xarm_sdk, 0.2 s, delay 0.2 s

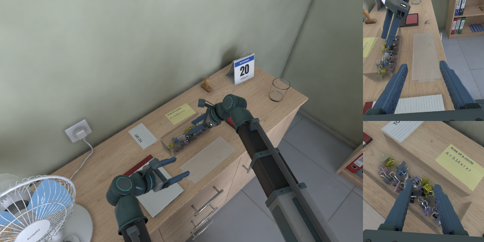R 710 -335 58, 52 34 -78, 55 -83 0, 40. L 576 -152 122, 0 -86 -52, -100 0 0, 60. Camera 275 67 858, 48 -38 -79, -64 -77 -2
right.set_servo_cartesian([710.0, -334.6, 57.6, 179.8, -38.4, 33.7])
right.set_gripper_position(426)
left.set_servo_cartesian([576.3, -151.7, 121.6, -179.8, -58.9, -90.0])
left.set_gripper_position(637)

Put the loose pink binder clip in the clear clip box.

right.set_servo_cartesian([691.7, -352.1, 83.8, 179.6, -47.7, 30.2])
left.set_servo_cartesian([576.1, -151.9, 121.7, -179.8, -58.9, -90.0])
